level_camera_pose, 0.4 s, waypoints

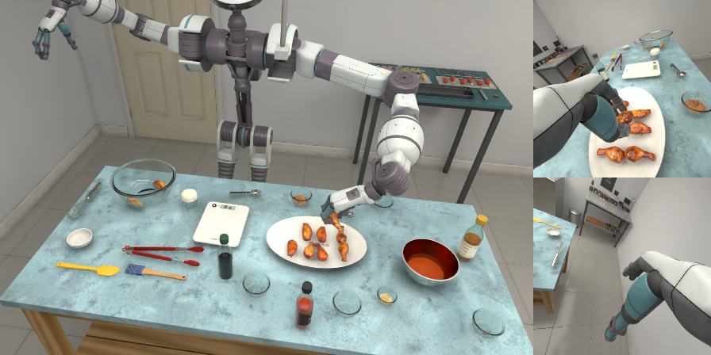R -861 611 1648, 0 100 -1, -54 -1 -84, 119, tips 21 -14 152, 30 130 154, 6 130 155. L 258 923 996, -15 96 25, 96 7 29, 25, tips 21 -34 153, 30 -82 155, 6 -78 154. Base. Camera 1060, 2 61 79, 100 -3 0
R285653662500600499446499416119t500500500i500500500m500500500 L565731499485596525596507529025t500500500i500500500m500500500 B500500500

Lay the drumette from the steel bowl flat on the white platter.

L537741511492594533599511495011t501489498i500508498m500503499
